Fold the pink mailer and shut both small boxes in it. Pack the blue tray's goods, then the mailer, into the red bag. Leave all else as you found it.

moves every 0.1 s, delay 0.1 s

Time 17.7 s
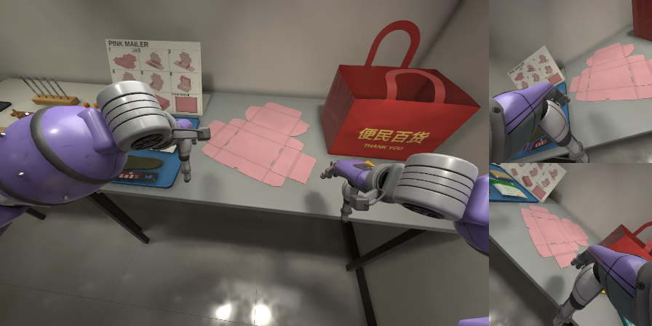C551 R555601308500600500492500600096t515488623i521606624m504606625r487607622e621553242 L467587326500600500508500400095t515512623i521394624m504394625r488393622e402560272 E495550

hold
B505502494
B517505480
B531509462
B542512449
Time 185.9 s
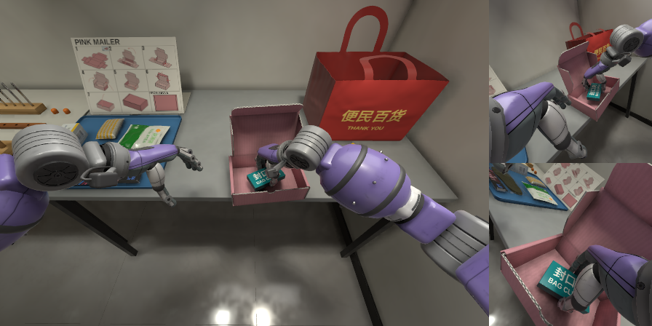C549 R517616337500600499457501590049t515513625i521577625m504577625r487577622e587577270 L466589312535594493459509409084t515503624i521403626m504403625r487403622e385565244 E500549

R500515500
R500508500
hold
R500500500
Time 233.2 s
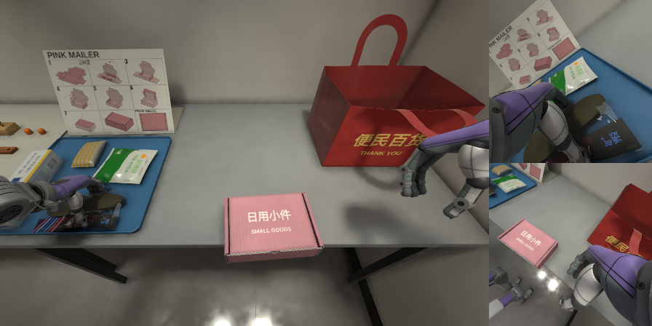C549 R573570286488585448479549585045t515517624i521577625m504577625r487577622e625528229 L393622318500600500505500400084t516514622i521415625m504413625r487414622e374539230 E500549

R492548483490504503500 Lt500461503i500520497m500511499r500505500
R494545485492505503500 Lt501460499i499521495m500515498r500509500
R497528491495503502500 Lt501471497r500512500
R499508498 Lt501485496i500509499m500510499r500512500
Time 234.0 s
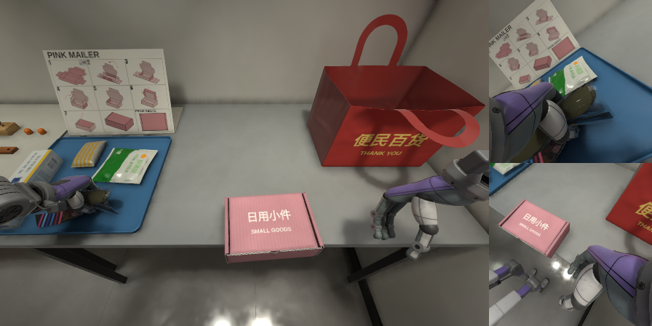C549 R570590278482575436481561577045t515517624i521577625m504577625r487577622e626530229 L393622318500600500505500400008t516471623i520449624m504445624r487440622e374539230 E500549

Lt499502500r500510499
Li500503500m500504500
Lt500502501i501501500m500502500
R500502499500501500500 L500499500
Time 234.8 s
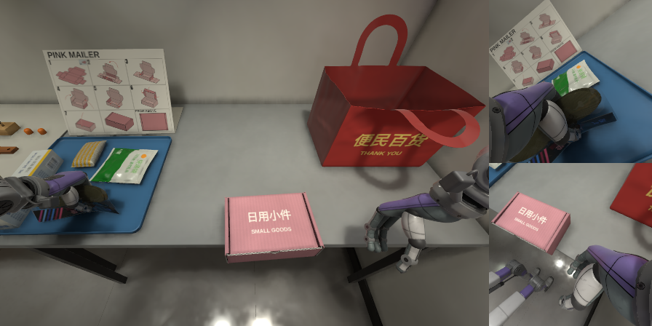C549 R568601274475570434485565575045t515517624i521577625m504577625r487577622e626531228 L393616318500600500505500400010t515477625i521453625m504451626r487453621e373534230 E500549

R503548478496514500500 L501458501501499500500t500496500m500502500
R504547478497515500500 L502456502501497501500
R505547476497515499500 L505453505503492501500
R506547475497515498500 L508451507504488502500t499496499
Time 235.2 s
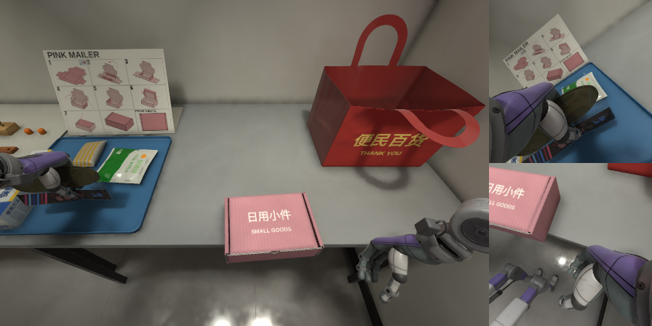C549 R569622265461566436499569572045t515517624i521577625m504577625r487577622e626532227 L394597318499600501509502400008t516476625i521453625m504453626r487452622e374520229 E500549

R508545473498515497500 L509453508505485502500
R509542472498516496500 L510456509506484502500
R510541471498516496500 L511456510506483503500
R511541471498516495500 L510457510506483503500e498565519
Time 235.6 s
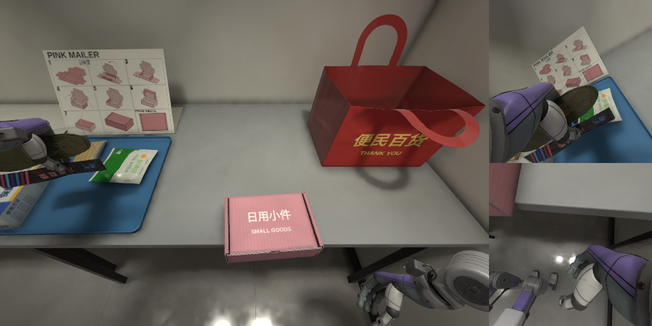C549 R572641253449565444519572567045t515517624i521577625m504577625r487577622e625536225 L398576323495599510531511405007t515476625i521452625m504453626r487452622e374517228 E500549

R511540471499516495500 L509458509506483503500e505581533
R510540469499517494500 L510457509506483503500e516566550
R510539468498516494500 L512456510506483503500e520535556
R510540466498517493500 L513456511506483503500e522512557
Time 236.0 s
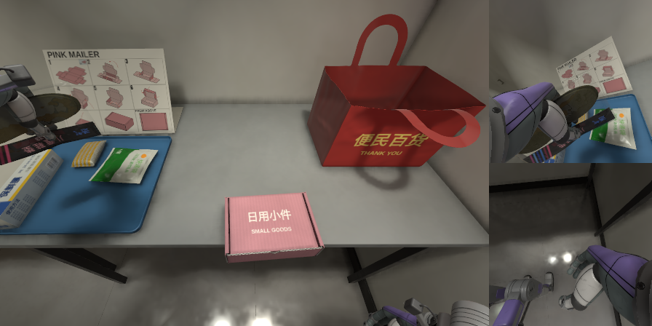C549 R576659240442568456540571558045t515517624i521577625m504577625r487577622e625543223 L402557327488598517554521418007t515475625i521452625m504453626r487452622e376543241 E500549

R509540466498517493500 L510470508504488503500e515500539
R508539466498516493500 L504489503
R506540467498516493500e487531478
R503542470499517493500e483534475
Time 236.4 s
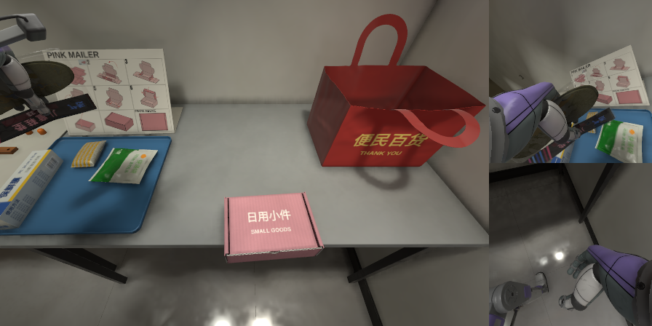C549 R579677225439572468559569543045t515517624i521577625m504577625r487577622e621555216 L405547329483597520564526428007t515475625i521452625m504453626r487452622e382546256 E500549

R498544474499518493500
R493545477498518494500
R490546480499517494500
R490545481499517494500
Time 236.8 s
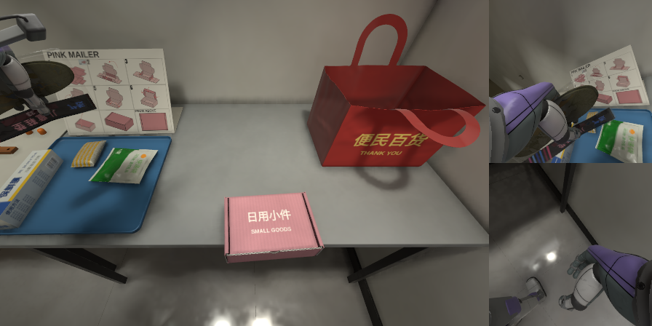C549 R578696215438577483573564523045t515517624i521577625m504577625r487577622e611571205 L405547329483597520564526427007t515475625i521452625m504453626r487452622e382546256 E500549

R493530486499511496500
R497511494500504498500
hold
hold
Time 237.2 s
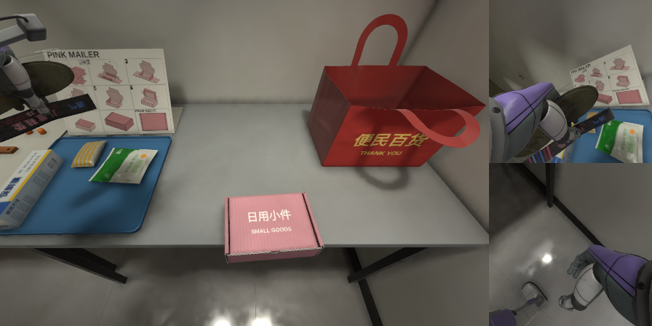C549 R575707210440579490578561512045t515517624i521577625m504577625r487577622e600582198 L405547329483597520564526427007t515475625i521452625m504453626r487452622e382546256 E500549

hold
hold
hold
Le498495498
Le494485494
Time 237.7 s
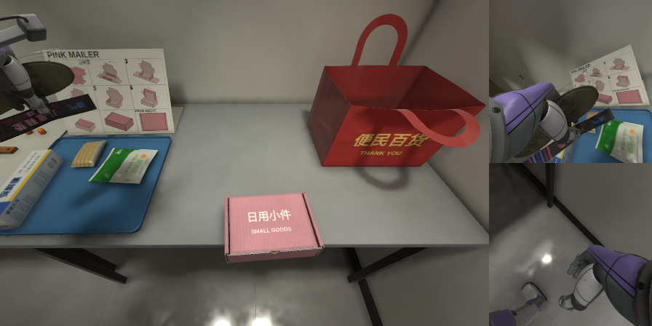C549 R575707210440580490579561513045t515517624i521577625m504577625r487577622e600582198 L405547329483597520564526427007t515475625i521452625m504453626r487452622e382546256 E500549

Le492478491
L500499500e492478490
Le495479493
Le495480492
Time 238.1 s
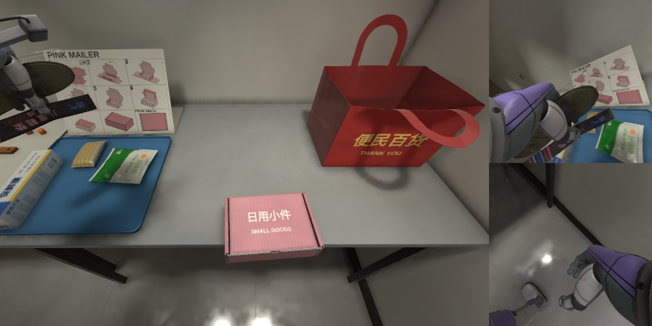C549 R575707210440580490579561513045t515517624i521577625m504577625r487577622e599582198 L405547329482596520564526428007t515475625i521452625m504453626r487452622e380538253 E500549

Le496483493
Le496485493
Le498488496
Le498486496
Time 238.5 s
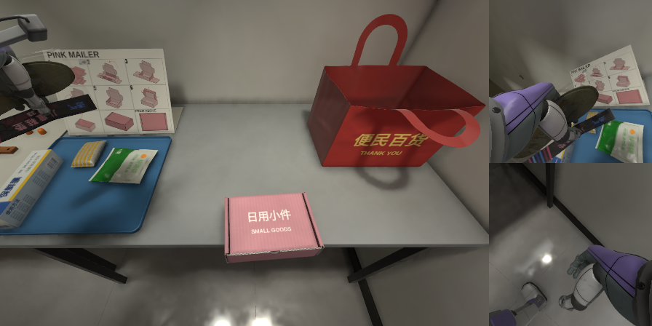C549 R575707210440580490579561513045t515517624i521577625m504577625r487577622e599582198 L405547329483596520564526427007t515475625i521452625m504453626r487452622e378530251 E500549

L500500500e498486496
Re499500500 Le499487496
Re499500499 Le499488496
Le500489496
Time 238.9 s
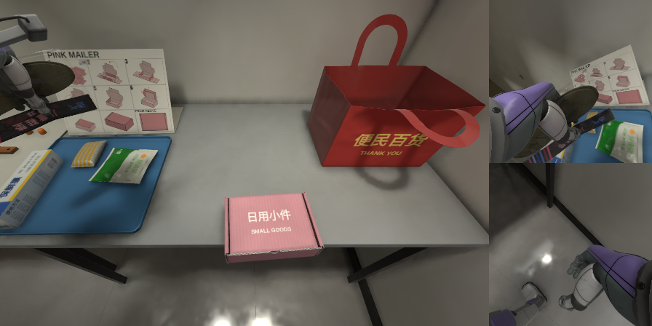C549 R575707210440580490579561513045t515517624i521577625m504577625r487577622e599582198 L405547329483596520564526427007t515475625i521452625m504453626r487452622e377525249 E500549

Le500489496
Re503500504 Le500488497
Le501488497
Le501489497
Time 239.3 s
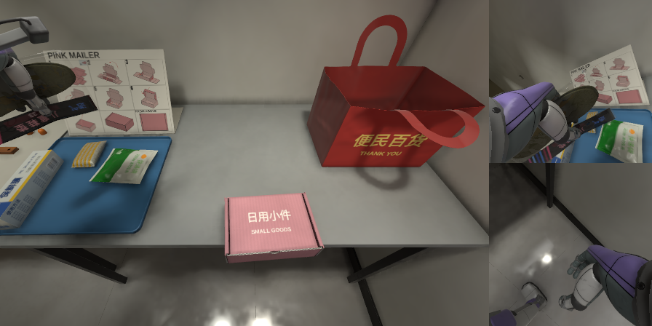C549 R575707210440580490579561513045t515517624i521577625m504577625r487577622e599582198 L405547329483596520564526427007t515475625i521452625m504453626r487452622e377520247 E500549

Le501486496
hold
Le501494499
hold
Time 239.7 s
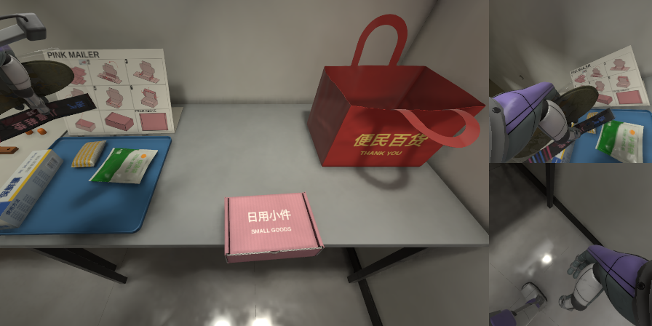C549 R575707210440580490579561513045t515517624i521577625m504577625r487577622e600582198 L405547329483596520564526427007t515475625i521452625m504453626r487452622e378515246 E500549

hold
hold
hold
hold
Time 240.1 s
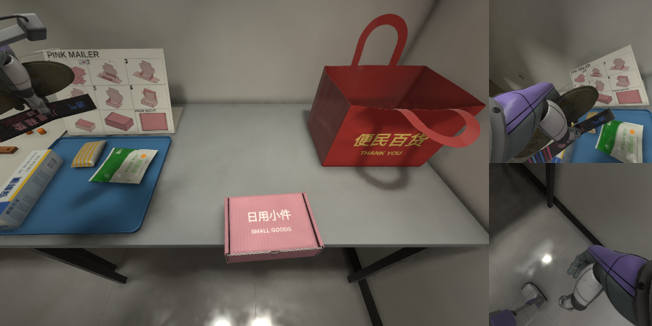C549 R575707210440580490579561513045t515517624i521577625m504577625r487577622e600582198 L405547329483597520564526427007t515475625i521452625m504453626r487452622e378514246 E500549

hold
B501500498
B503499493
B506497484
B510495474
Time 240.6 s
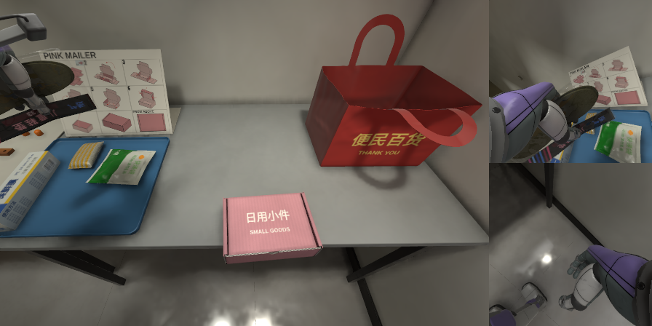C549 R575707210440580490579561513045t515517624i521577625m504577625r487577622e600582199 L405547329483596520564526427007t515475625i521452625m504453626r487452622e377514245 E500549

B514493465
B517491456
B520489448
B522488442
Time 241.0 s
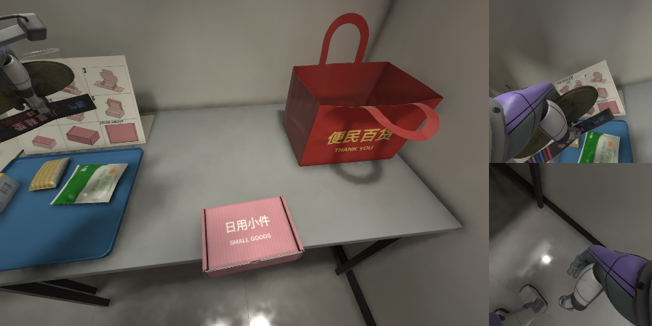C549 R575707210440580490579561513045t515517624i521577625m504577625r487577622e600582199 L405547329483597520564526427007t515475625i521452625m504453626r487452622e377514242 E500549

B525487435
B526486431
B528485427
B529484424
